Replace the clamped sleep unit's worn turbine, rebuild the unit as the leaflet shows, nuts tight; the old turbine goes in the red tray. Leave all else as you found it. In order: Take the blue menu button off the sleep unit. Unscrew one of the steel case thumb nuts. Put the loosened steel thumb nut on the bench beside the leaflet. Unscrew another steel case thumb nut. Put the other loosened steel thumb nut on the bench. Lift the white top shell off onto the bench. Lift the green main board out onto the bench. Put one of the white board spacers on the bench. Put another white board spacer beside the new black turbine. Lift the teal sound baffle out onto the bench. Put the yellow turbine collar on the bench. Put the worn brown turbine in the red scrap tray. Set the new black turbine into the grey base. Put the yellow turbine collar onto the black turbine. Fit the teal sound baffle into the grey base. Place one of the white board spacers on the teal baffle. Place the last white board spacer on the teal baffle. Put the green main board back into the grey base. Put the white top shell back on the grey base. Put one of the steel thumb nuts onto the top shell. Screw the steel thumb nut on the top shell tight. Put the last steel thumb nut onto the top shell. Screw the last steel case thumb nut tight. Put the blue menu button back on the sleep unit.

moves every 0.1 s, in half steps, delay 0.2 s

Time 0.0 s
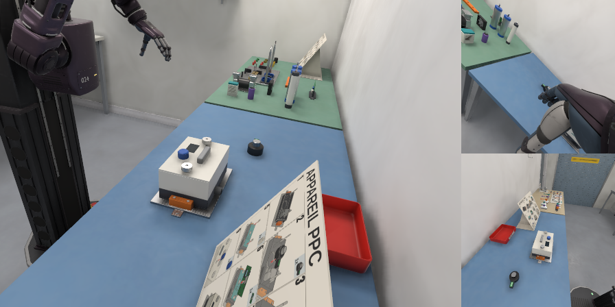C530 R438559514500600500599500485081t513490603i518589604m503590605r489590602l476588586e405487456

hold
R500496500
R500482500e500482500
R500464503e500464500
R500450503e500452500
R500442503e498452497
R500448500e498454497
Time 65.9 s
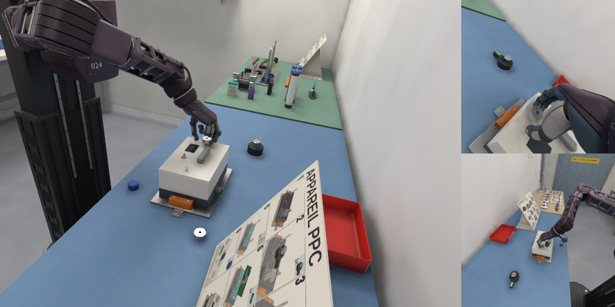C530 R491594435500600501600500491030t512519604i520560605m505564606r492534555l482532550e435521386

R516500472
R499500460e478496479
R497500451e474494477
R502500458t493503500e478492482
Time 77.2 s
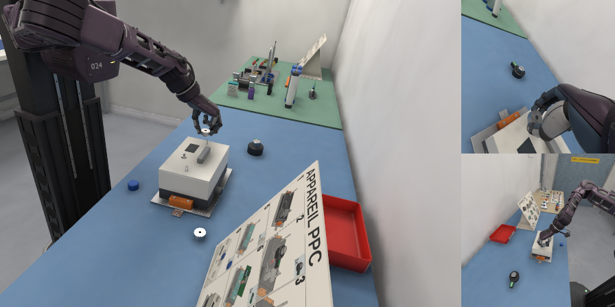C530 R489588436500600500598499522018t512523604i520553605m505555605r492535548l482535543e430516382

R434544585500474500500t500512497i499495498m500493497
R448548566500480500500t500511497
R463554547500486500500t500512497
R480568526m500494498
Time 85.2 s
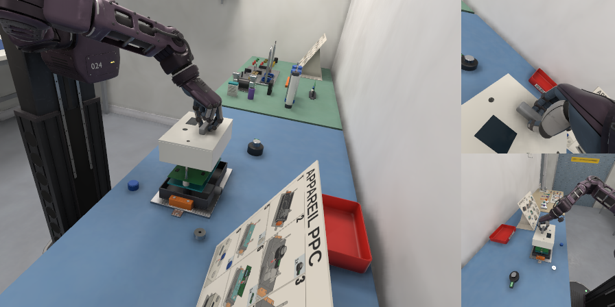C530 R493574412500600500597500474011t513527604i519551605m506551605r492535548l482534544e419510377

R585498482e547508531
R598508476501500502500e560522537
R604514474e566536542
R604522474e569544550
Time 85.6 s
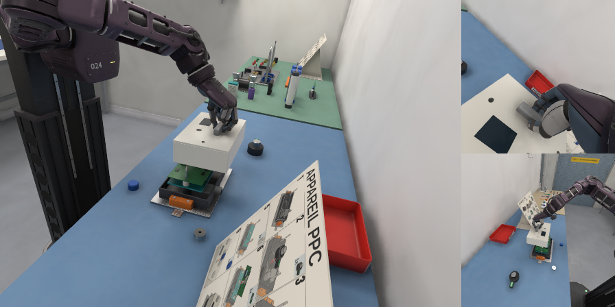C530 R506573408499600500596501474011t513527604i520551605m506551605r492536548l482535543e428512383

R603526475500500500500e571554558
R591530480e567558562
R573536483
R544550491
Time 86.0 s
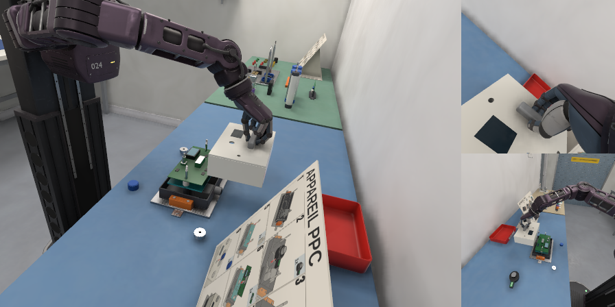C530 R527577403497600501596503474011t513527604i520551605m506551605r492536548l482535543e442522394

R518562496
R503578500
R498586501
R500578503
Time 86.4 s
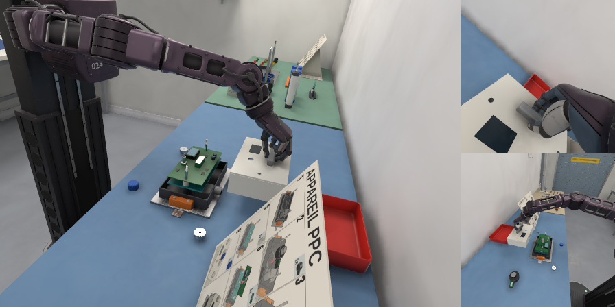C530 R535588401498600501596503474011t513527604i520551605m506551605r492536548l482535543e447532400

R500560503
R500538503
R497524502
hold
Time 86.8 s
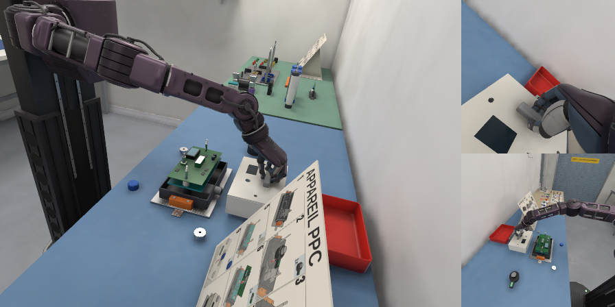C530 R535603401498600501596502474011t513527604i520551605m506551605r492536548l482535543e448541402

hold
hold
R500500503t501510497i499495499m499495498
Rt500501500i500499500m500499500
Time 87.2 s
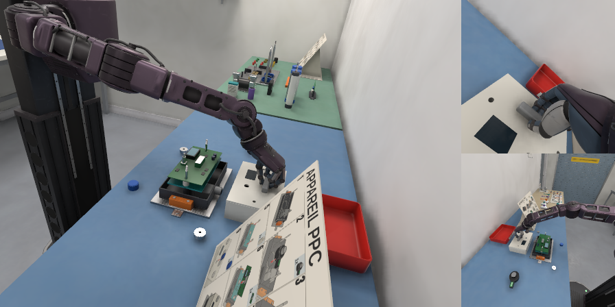C530 R535605401498600501596502474011t513527604i520551605m506551605r492536548l482535543e448542402

Rt500498500i500502500m500502500
Rt500496500i500504500m501504500
Rt500490500i500511500m500511500r500500501l500500501
Rt500485499i500515500m500514500r500499504l500499503
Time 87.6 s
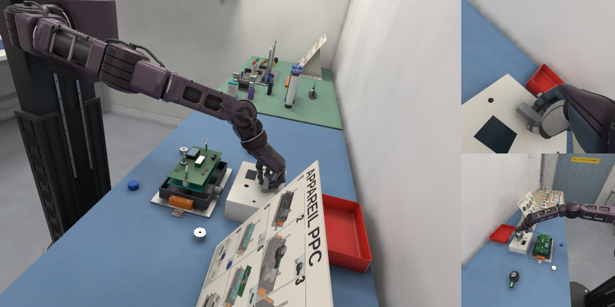C530 R535605401498600501596502474016t513525605i520553605m506553605r492536548l482535543e448542403

Rt500489500i500514500r500499503
Ri500510500r500497503l500498504
Rt500499500i500506499r500498503l500500503
Ri500501500
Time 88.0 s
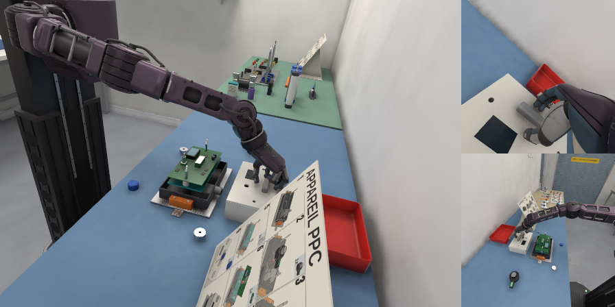C530 R535605401498600501596502474043t512512604i520568605m506566605r492534551l482534546e448542403

Ri500498500l500500501
Rr500501503l501499502
R498492504i500497500
R498480504
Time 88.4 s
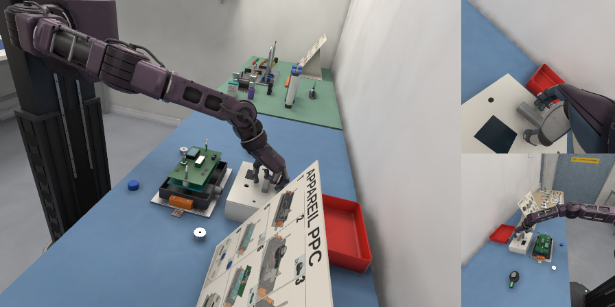C530 R535605401498600501596502474043t512512604i520568605m506567605r492533554l482533549e448542403

R492468503i500499500e499468488
R484462505e493460478
R463462511
R438464518
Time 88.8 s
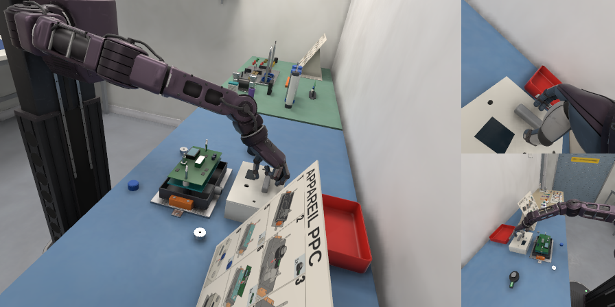C530 R534600401498600501596502474042t512512604i520566605m506567605r492534556l483533550e447537400

R416468523
R403472528499500498500
R398476532e444448448
R396480533
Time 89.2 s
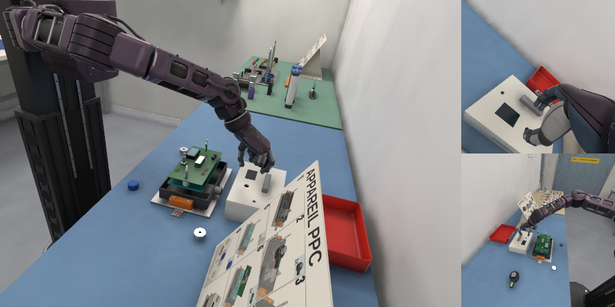C530 R519594405499600500596501473042t512512604i520567605m506567605r492534556l483533550e438525388

R397486530500500500500
R401492529
R416500525
R441508518e472498481
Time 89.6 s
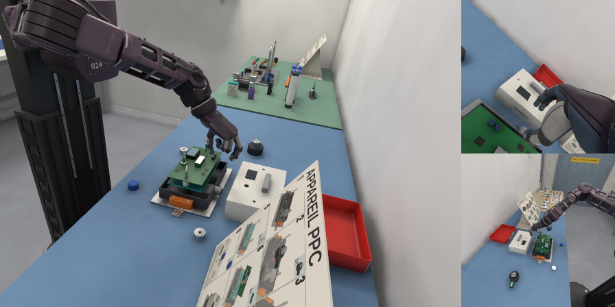C530 R499591410500600500596500473042t512512604i520566605m506567605r492534556l483533550e427520379

R464510513e489502493
R483508508498500501500e493498495
R494504505
R497502502
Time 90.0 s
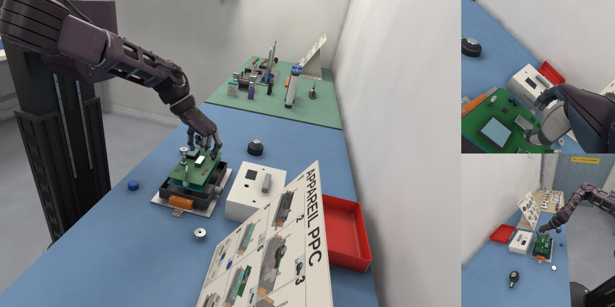C530 R491592413500600500596500474042t512512604i520566605m506567605r492534556l483533550e423520377

hold
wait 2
R500510503t500505500i500495500m500496500
R498520504
R498526504i500495500m500496500
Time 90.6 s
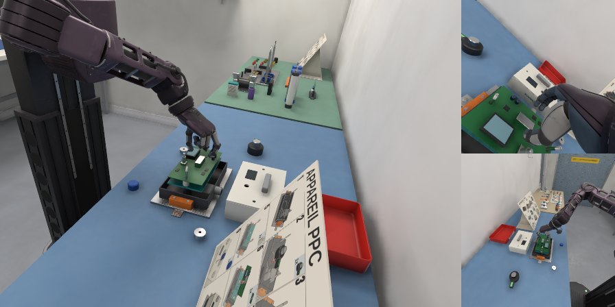C530 R490593413500600499596500474041t512513604i520566605m506566605r492534556l483533550e423520377

R500526503500502500500t500504500i500495500m500496500
R500526503t500503500i500496500m500496500
R500522503t500503500i500496500m500496500
R498514504t500503500i500496500m500496500
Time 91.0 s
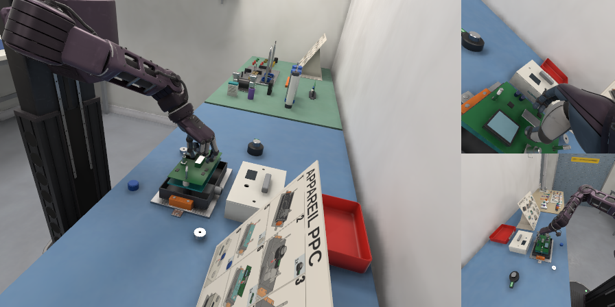C530 R490599413500600500596500473029t513518604i520559605m506561605r492534556l483533550e424524377

Rt500503500i500496500m500496500
Rt500504500i500496500m500496500
Rt500504500i500496500m500496500
Rt500504500i500496500m500496500
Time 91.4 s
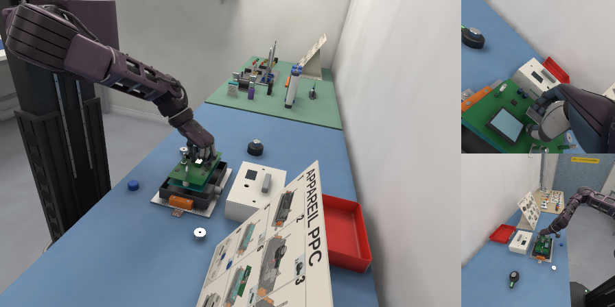C530 R490601413500600500596500473021t513521604i520554605m506556605r492534556l483533550e425526377

Rt500504500i500496500m500496500
Rt500504500i500495500m500496500
Rt500499500i499500500m500496500
Rt500501500i500499500m499500500
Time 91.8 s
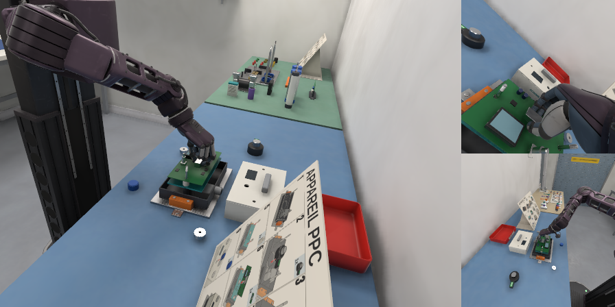C530 R490601413500600500596500473014t513525605i520551606m506551605r492534556l483533550e425525377

R498498501t500508498i499496499m499498499r499500499l500500499
R498490501t501515495i499492497m499495497r500500497l500500498
R500480503t502519493i498490496m500492496
R500462503t502517494l501500498
R500450503t502517494m500492497r500500498l501500498e490464500
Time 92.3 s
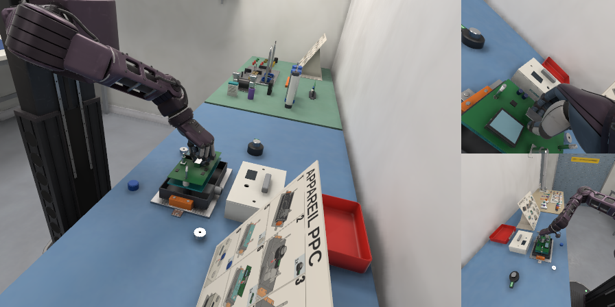C530 R490600413500600500596500473012t512526604i520550605m505551605r492534554l482533549e424524377

R498446501r500500498e487460500
R500454503r500500498l500500498e490468500
R500470503e492480499
Rr499500498l500500498
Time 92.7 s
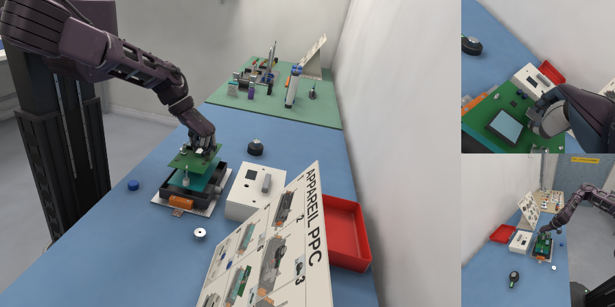C530 R490591413500600500596500473011t513527604i520550605m506550605r492533552l483533547e422518377

hold
Rr500500498
hold
R493494501r500501498l500501499
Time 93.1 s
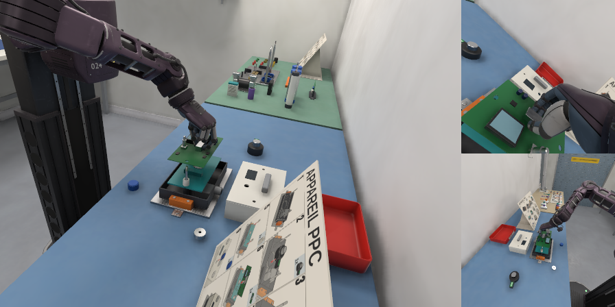C530 R490588413500600500596500473011t513527604i520550605m506550605r492533549l482533544e422517377

R482482494
R463480478
R439490461502500499500
R422504446
R417514436503500500500e395536453
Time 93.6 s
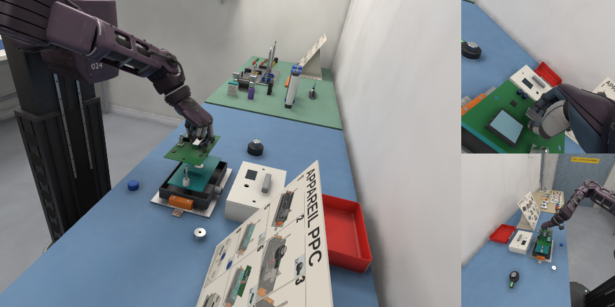C530 R485586410500600500596500473011t513527604i520550605m506550605r492534548l482534544e414516372

R420520430e385544458
R425528424e379552465
R431530419
R438534414502500499500
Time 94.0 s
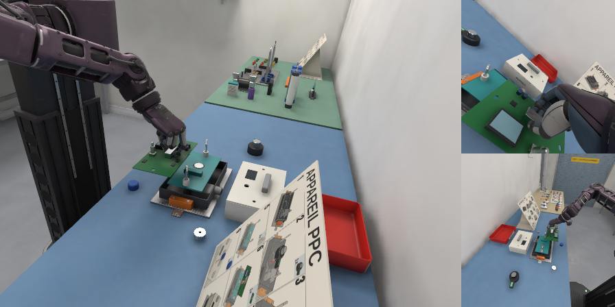C530 R469589397500600501596500473011t513527604i520550605m506550605r492534548l482534544e392524364

R442538410e400542499
R450542407
R461544414
R470544427
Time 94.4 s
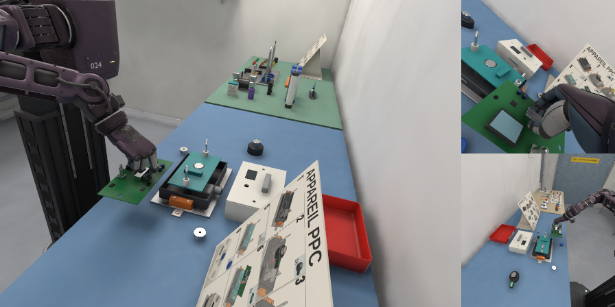C530 R457596379501600502596500473011t513527604i520550605m506550605r492534548l482534544e372532363

R481552449
R493560475
R498566494
R501560502501500502500
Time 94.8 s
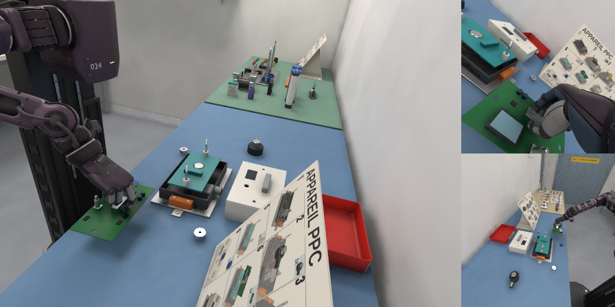C530 R451606366501600502596500473011t513527604i520550605m506550605r492534548l482534544e368535364

R500546503
R500532503
R500518503
hold
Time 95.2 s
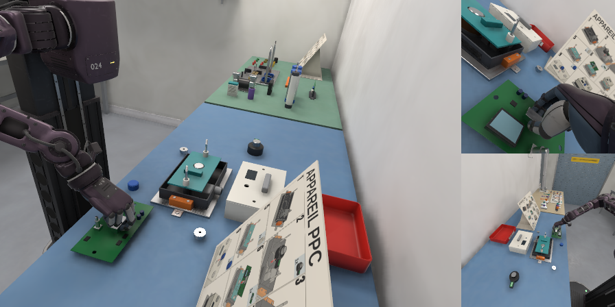C530 R451617365500600503596501473011t513527604i520550605m506550605r492534548l482534544e372538363

hold
hold
R501500502t501509498i500495499m500496499r500501500
Rt500501500i500499500m500499500r500500499
Rt500498500i500502500m500502500r500499500
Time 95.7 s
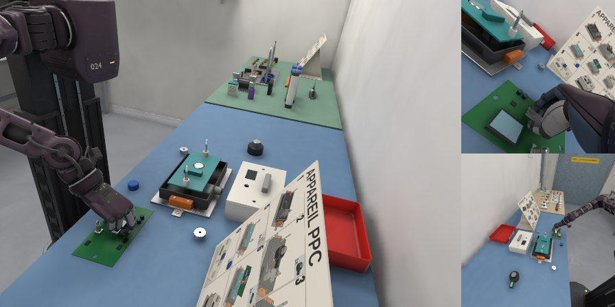C530 R451619365500600503596501473011t513526604i520550605m506550605r492534548l482534544e373538363

Rt500496500i499504500m500504500r500499500
Rt500490500i500512500m500512500r500500502l500500501
Rt500486500i500515500m500515500r500500503l500498502
Rt500490500i500512500m500511500r500501505l500499504
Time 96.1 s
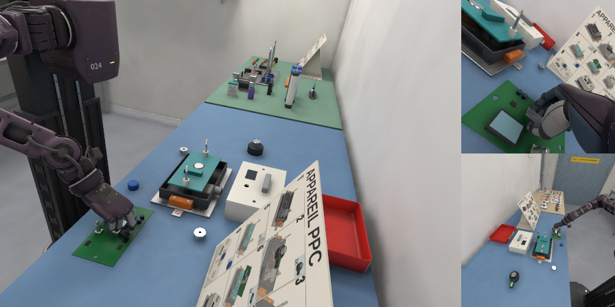C530 R451619365500600503596501473021t512522604i519555606m506555605r492534548l482534544e373538363

Rt500495500i500506500r500500504
Rl500500502
Rr500500502l500500501
Rl500500501
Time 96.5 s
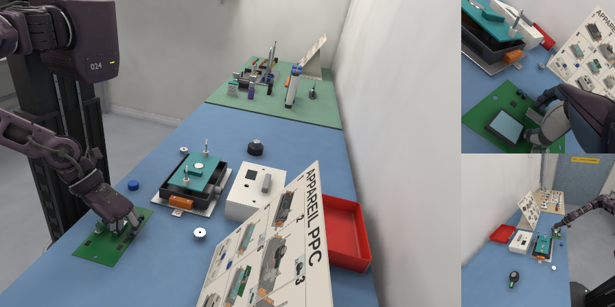C530 R451619365500600503596501473042t512512605i520566606m506566605r492534553l482533548e373538363

Rr500500502l501500501
R500492503l501500501
R500480503l500500502
R504470505l500500501
R510462513l500500501
R525456526
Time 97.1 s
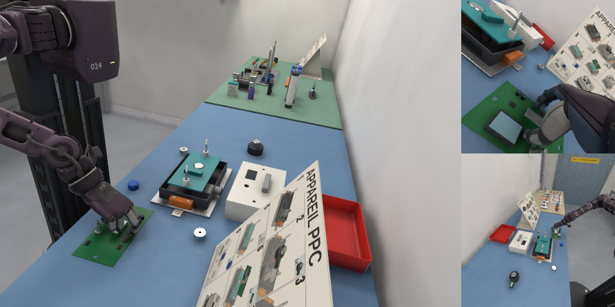C530 R451617365500600503596501473042t512512605i520566606m506566605r492534555l482533549e372537363

R542452544497500500500
R558452558
R567452567
R571454571
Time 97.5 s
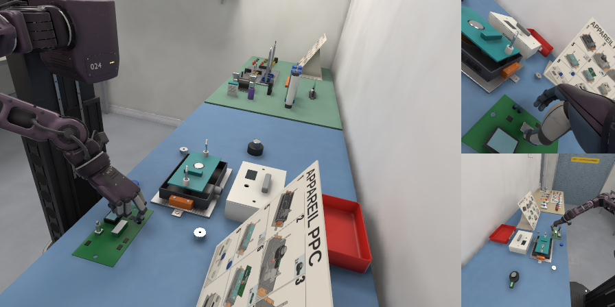C530 R457608371500600502596500473042t512512605i520566606m506566605r492534555l482532550e377535363

R571460571497498500500
R570464570
R569470568
R558480558
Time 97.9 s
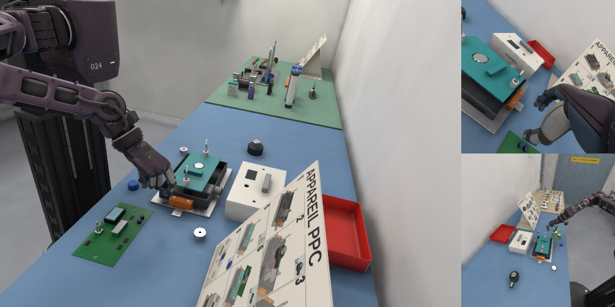C530 R471600384500600501596500473042t512512605i520566606m506566605r492534555l482532550e393533364

R543494545e559494517
R526502530
R512502516
hold
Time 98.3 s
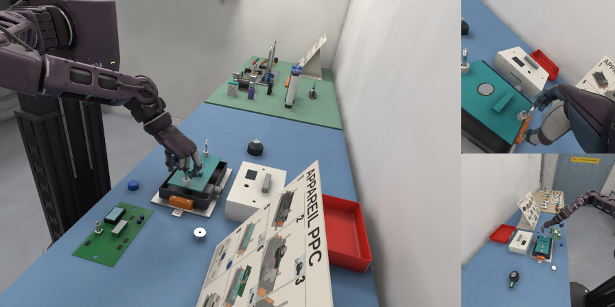C530 R482597395500600501596500473042t512512605i520566606m506566605r492534555l482532550e405531367

R500500503
R500500503
hold
hold
R500510503498498501500t500505500i500495500m500495500
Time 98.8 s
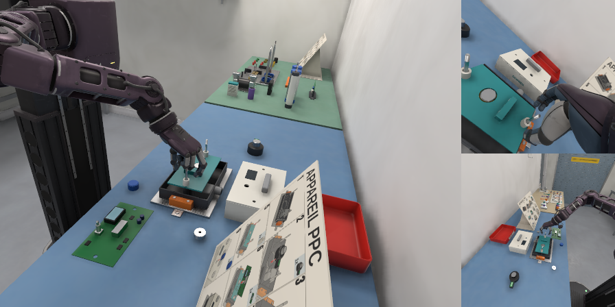C530 R483597396500600501596500474042t512512605i520566606m506566605r492534555l482532550e406531367

R500520503
R500526503t500505500i500494500
R500526503t500505500i500494500m500495500
R500526503t500504500i500494500m500495500
R501524502t500504500i500494500
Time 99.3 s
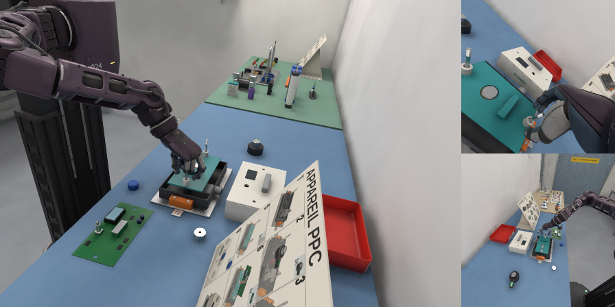C530 R483601396500600500597500474032t512517605i520561606m506561605r492534555l482532550e407534367

R501514502t500505500i500494500m500495500
R500504503t500505500i500494500m500495500
Rt500505500i500494500m500495500
Rt500505500i500493500m500495500
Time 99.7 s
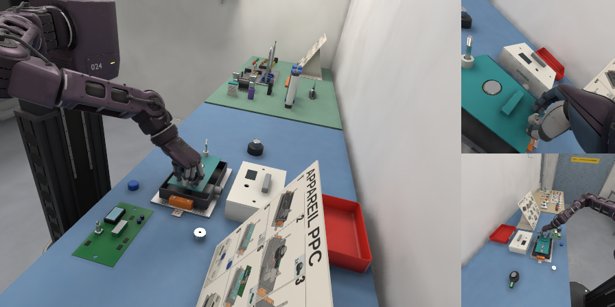C530 R484605396500600500597500474020t513522605i520553606m506555605r492534555l482532550e408536367

Rt500505500i500493500m500495500
Rt500505500i500493499m500495500
Rt500503499i500497499m499499500
Rt501509497i499496498m499497498r500500499l500500499
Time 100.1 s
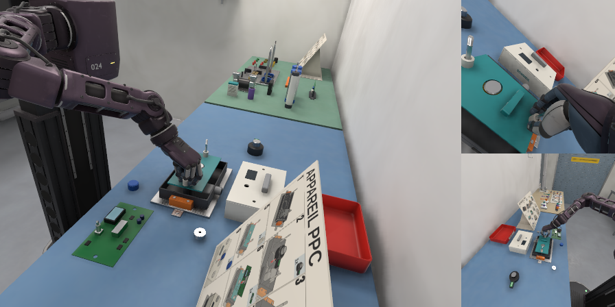C530 R483605396500600500597500474010t513526605i520547606m506550606r492534555l482532550e408536367

Rt501515494i498495497m499494496r500500497l500500498
R498498501t502517494i498493497m500492496l501500498
R500486500t501516494i498493497m500491496l501501498
R500472500i498492497r500500498l501501498
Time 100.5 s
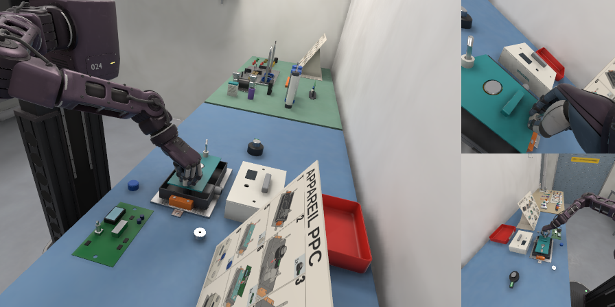C530 R483605396500600500597500474006t513529604i520544605m505550605r492534553l482533549e408536367

R498452501t500516494m499490496r500500498
R500434500r500500498l500500498e490460497
R500426500r500500498l500500498e488458497
R498432494r500500498e486462498
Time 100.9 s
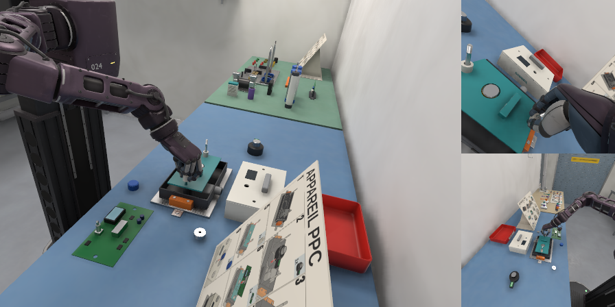C530 R483599396500600500597500474005t513529604i520544605m505550605r492534551l483533546e406532367

R492470473e475482494
R485510448i499494498m500490495r499501498l500501498
R480544429
R477562419
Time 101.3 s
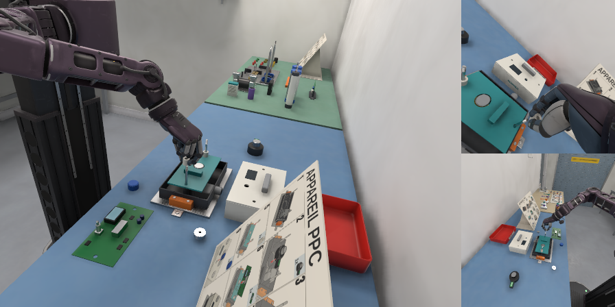C530 R483589392500600500597500474005t513529604i519543605m505550605r492534549l482533545e402527366

R478568420
R480570429
R487568454i498495498r500501499l500501500
R493566478
